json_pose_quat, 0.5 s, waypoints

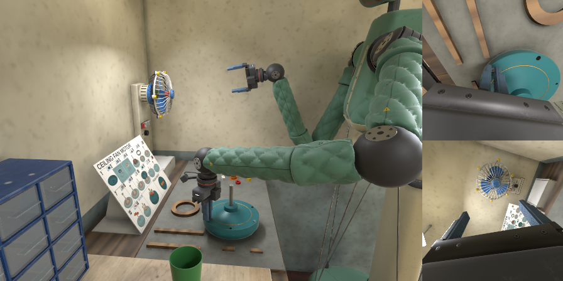R 701 1 1346, 98 11 -17, -10 -42 -90, 110. L 659 519 901, 0 0 -100, -26 -96 0, 8. Base. Camera 402 1270 1403, 30 -92 -27, -95 -31 0
{"right": {"position": [0.701, 0.001, 1.346], "rotation": [0.382, -0.663, 0.378, -0.521], "gripper": 0.110}, "left": {"position": [0.659, 0.519, 0.901], "rotation": [0.001, -0.991, 0.133, 0.002], "gripper": 0.008}, "base": [0.000, 0.000, 0.000]}

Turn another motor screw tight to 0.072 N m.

{"left": {"position": [0.659, 0.519, 0.904], "rotation": [-0.002, -0.991, 0.136, 0.000], "gripper": 0.023}}
